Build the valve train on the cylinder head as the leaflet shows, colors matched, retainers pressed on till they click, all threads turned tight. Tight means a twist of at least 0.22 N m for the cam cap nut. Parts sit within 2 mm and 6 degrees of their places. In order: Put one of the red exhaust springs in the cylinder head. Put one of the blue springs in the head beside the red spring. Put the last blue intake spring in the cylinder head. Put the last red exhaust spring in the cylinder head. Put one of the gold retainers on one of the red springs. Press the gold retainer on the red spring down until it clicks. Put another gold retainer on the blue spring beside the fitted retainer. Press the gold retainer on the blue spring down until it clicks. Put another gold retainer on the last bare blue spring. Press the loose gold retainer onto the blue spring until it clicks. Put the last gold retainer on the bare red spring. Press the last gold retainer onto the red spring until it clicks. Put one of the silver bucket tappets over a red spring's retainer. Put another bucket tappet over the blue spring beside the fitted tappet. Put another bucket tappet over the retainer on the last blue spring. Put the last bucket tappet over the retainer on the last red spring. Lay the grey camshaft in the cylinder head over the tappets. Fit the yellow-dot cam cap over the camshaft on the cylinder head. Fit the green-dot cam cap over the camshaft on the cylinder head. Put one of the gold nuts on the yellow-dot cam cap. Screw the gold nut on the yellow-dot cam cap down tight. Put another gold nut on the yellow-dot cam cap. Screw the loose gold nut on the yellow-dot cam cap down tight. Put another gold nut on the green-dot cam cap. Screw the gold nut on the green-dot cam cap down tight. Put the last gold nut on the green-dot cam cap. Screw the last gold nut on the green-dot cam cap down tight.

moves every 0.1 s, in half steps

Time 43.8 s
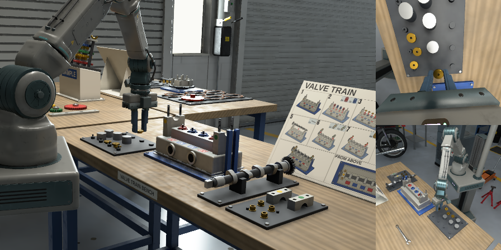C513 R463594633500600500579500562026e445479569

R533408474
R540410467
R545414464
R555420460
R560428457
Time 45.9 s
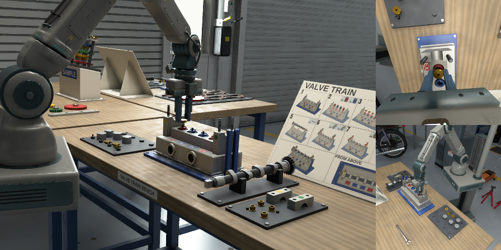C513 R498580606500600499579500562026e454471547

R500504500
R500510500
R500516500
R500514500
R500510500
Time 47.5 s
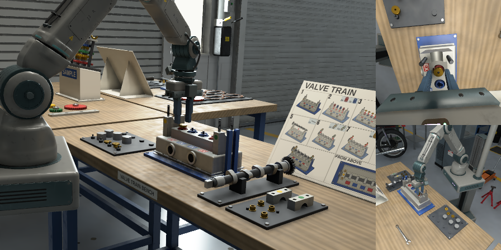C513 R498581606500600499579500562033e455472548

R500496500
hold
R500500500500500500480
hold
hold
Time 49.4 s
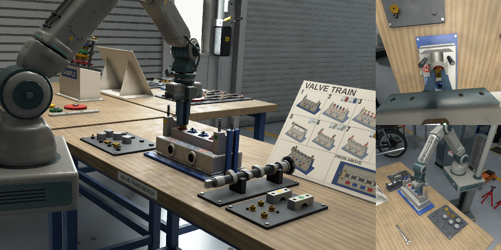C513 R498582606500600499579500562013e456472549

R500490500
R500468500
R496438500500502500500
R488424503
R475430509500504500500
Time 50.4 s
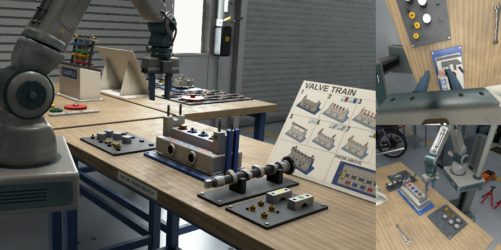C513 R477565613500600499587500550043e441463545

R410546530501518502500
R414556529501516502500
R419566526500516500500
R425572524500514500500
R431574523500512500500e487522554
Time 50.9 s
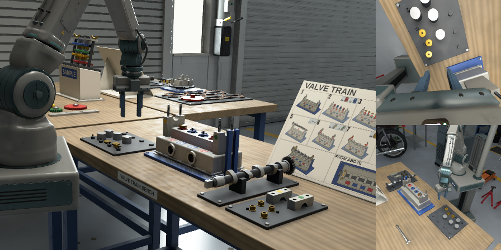C513 R454582621500600499593500537043e436465555

R439576520500512500500
R453572516500508500500
R470564510500506500500
R484548505
R494532502
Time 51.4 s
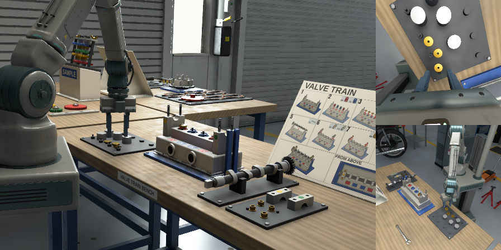C513 R445599624500600499595500531043e435472568

R500516500
hold
R500500500
hold
R500502500497500499500
R500506500485498495500
R498512501472498490500
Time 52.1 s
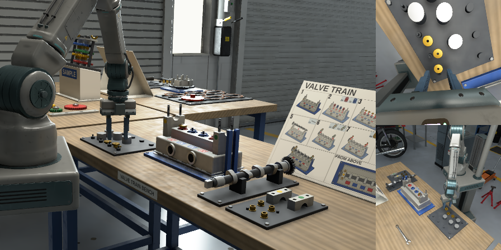C513 R445601624501600497595500531043e434475571

R498516501464498488500
R498518501465496489500
R502520499480498494500
R501520497493500497500
R501514497
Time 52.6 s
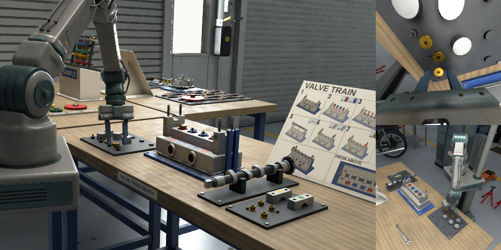C513 R445606624509596472594501533043e431484583

R500510500
hold
R500502500
R500500500500500500460
R500502500500500500460
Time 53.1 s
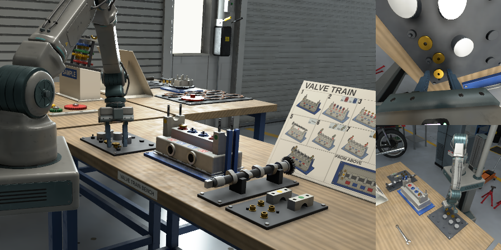C513 R445607624509596472594500533037e431484583

R500500500500500500463
hold
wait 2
R499482498
R499462498
R505446497501498502500
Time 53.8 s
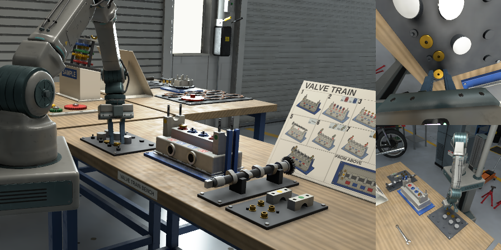C513 R445604624510596472594500533024e430482581

R511436495
R524426489501496502500
R537418483504494502500
R550418475508494505500
R558422472506492506500
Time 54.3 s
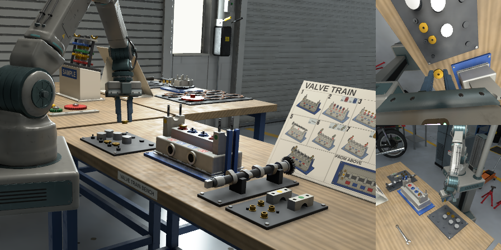C513 R451585622509596475593501537024e432471568

R564428470506490506500
R570434469508490505500
R575444466509490506500
R580452462510488505500
R587466461510486505500
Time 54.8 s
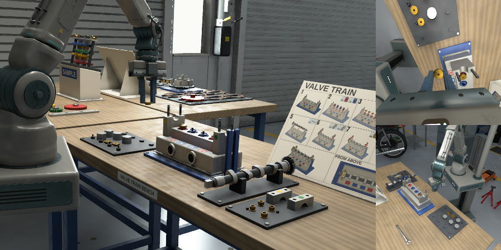C513 R470568613505598483589503545024e435464552

R589478461510486505500
R591496460510486505500
R589512461512486504500
R583530463512488504500
R574544467509490503500
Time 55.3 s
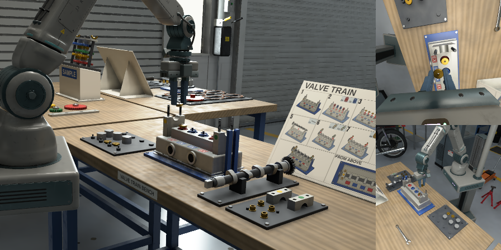C513 R497567601501600495582502558024e446465545

R556552476507492503500
R535550484506494501500
R518540491
R507528496
R500514500
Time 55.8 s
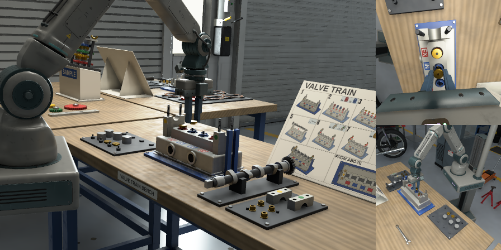C513 R506579597500600500579501562024e455470544

R498504501
hold
hold
R500502500
R502504499
R502510499
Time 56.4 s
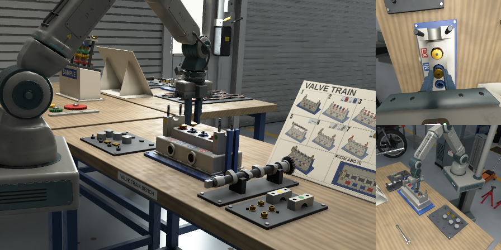C513 R505580597500600499579501562024e455470545

R500514500
R498514501
R500510500
hold
hold
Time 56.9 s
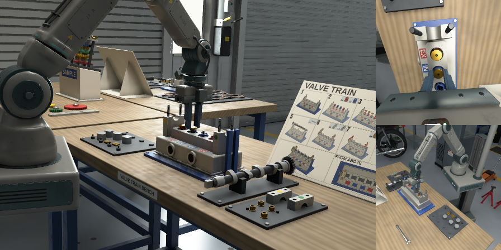C513 R505583597500600499579501562024e456472546

R500500500
hold
R500500500500500500510
R499500498500500500509
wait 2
R501498502
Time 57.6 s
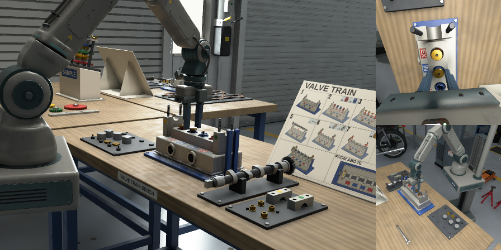C513 R505583597500600499579501562033e456471546

R500492500
R500486500
R499486498
R500492500
hold
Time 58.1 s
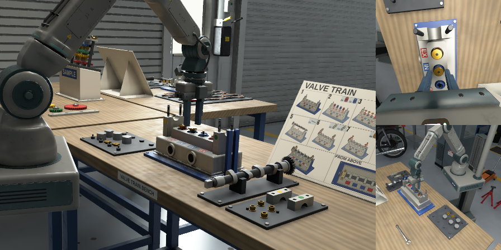C513 R505580597500600499579501562033e455471545

hold
R500500500500500500480
hold
hold
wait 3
R500508500
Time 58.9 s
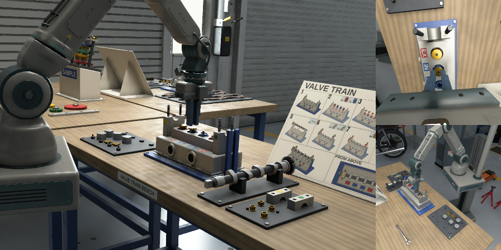C513 R505580597500600499579501562013e455471545

R500518500
R500522500
R500522500
R500530500
R500534500
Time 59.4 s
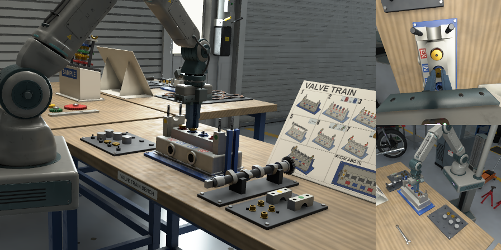C513 R505582597500600500579500562013e456471546

R500534500
hold
hold
R500522500
R500508500
R499492498
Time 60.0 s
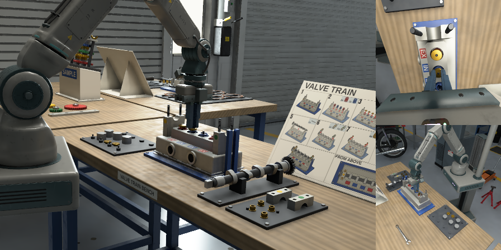C513 R505582597500600499579501562013e456472546

R497472499500498500500
R487450506500494500500
R476442515500490500500
R455444526500480500500
R437448536500470500529
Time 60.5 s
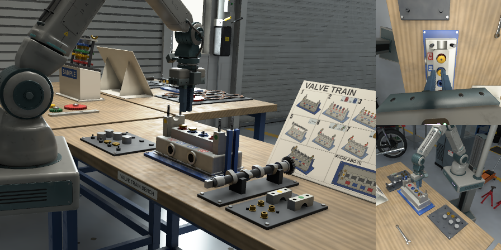C513 R500570600500600499573501568013e450467543

R424460544500464500500
R418478550500460500500e464486511
R412496552501458502500e471492518
R410510553501458502500
R414522551500460500500
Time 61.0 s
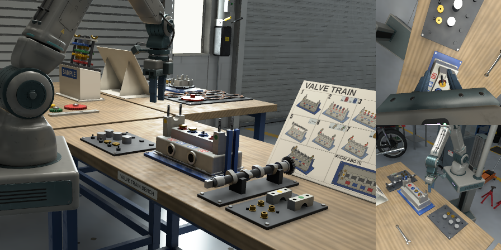C513 R475566615500600500539500592042e441463546

R417534549500460500500
R420544549500462500500
R423550547500464500500
R427558542500466500500
R431564540501468502500
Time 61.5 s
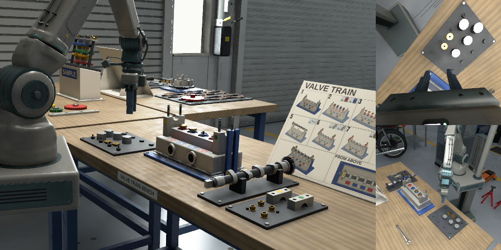C513 R454580628500600499505501600042e441468557

R438570537501470502500
R448572534500474500500
R459566524500480500500
R472558516502488499500
R488544508503494501500
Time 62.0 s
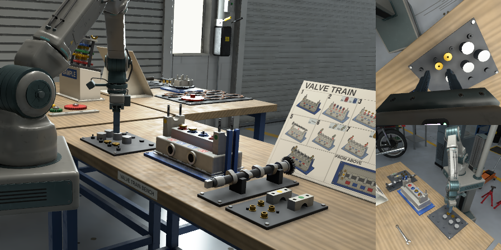C513 R442598635500600499486501599042e442477570

R497530502
R502514499500500500500
hold
R500500500
R500500500
R500502500
